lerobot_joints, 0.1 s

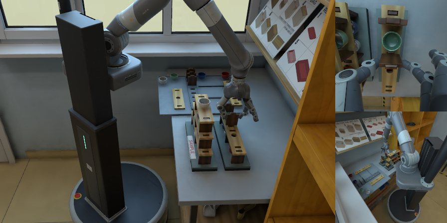R joints 62 41 -1 99 -10 46 -34, 323 -506 162, 2 0 -100, 73 -68 1, 48, tips 0 -37 175, 30 95 176, 0 34 178, -30 98 175. Torso joints 860. Base. Camera -738 -1117 1015, 59 57 -58, 70 -71 1
{"j1.pos": 62.1, "j2.pos": 40.9, "j3.pos": -1.0, "j4.pos": 98.8, "j5.pos": -9.9, "j6.pos": 46.4, "j7.pos": -33.6, "grip.pos": 31, "thumb_x.pos": 0.0, "thumb_y.pos": -37.3, "thumb_z.pos": 175.4, "index_x.pos": 30.3, "index_y.pos": 95.1, "index_z.pos": 175.9, "middle_x.pos": 0.0, "middle_y.pos": 34.0, "middle_z.pos": 177.6, "ring_x.pos": -30.3, "ring_y.pos": 98.3, "ring_z.pos": 175.2, "t1.pos": 860.3, "forward.pos": 0.0, "left.pos": 0.0, "turn_left.pos": 0.0}

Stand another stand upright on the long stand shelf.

{"j1.pos": 62.1, "j2.pos": 41.3, "j3.pos": -1.0, "j4.pos": 99.0, "j5.pos": -9.6, "j6.pos": 45.6, "j7.pos": -33.4, "grip.pos": 22, "thumb_x.pos": 0.0, "thumb_y.pos": -21.2, "thumb_z.pos": 171.4, "index_x.pos": 30.3, "index_y.pos": 94.8, "index_z.pos": 176.0, "middle_x.pos": 0.0, "middle_y.pos": 9.9, "middle_z.pos": 170.7, "ring_x.pos": -30.3, "ring_y.pos": 98.0, "ring_z.pos": 175.4, "t1.pos": 860.3, "forward.pos": 0.0, "left.pos": 0.0, "turn_left.pos": 0.0}
